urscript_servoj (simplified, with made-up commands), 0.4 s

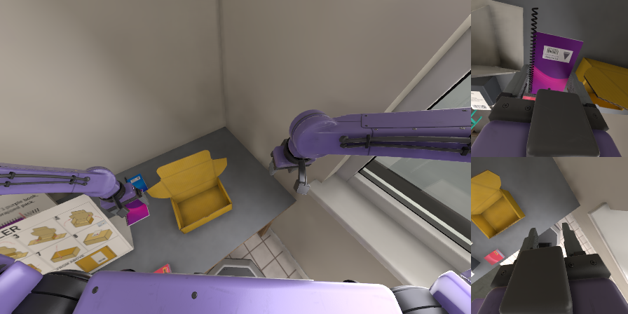R joints 152 39 46 131 -48 -69 81, 408 -130 342, 26 4 -97, 17 -99 0, 50. L joints 161 44 -23 128 -60 -35 68, 338 408 149, 1 0 -100, 56 -83 0, 78. Torso joints 825. Base. Camera 125 3 754, 62 2 -78, 4 -100 0
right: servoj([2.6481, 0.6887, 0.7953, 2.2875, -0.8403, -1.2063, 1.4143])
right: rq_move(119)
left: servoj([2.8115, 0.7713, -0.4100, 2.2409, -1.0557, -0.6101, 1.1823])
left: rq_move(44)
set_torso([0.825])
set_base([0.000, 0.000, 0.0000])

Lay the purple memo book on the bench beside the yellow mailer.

right: servoj([2.6491, 0.6890, 0.7971, 2.2856, -0.8364, -1.2083, 1.4125])
left: servoj([2.4845, 0.4965, -0.3500, 2.3656, -1.5993, -0.1679, 1.6358])
left: rq_move(60)
set_torso([0.824])
set_base([0.000, 0.000, 0.0001])
